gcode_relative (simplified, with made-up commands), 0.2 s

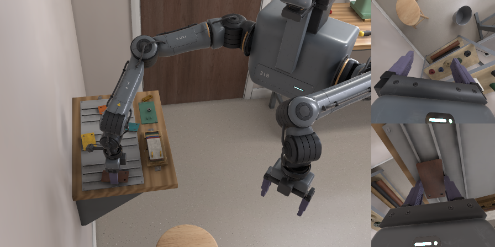R 562 -409 20, 0 -1 -100, -83 -55 0, 53. L 584 219 412, 0 0 -100, 0 100 0, 94. Base. Camera 1282 328 1331, -60 -37 -71, -56 83 5

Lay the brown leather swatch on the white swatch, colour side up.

T1 G91 G1 X0.0 Y0.0 Z7.0 A0.0 B0.0 C0.0 S49.3
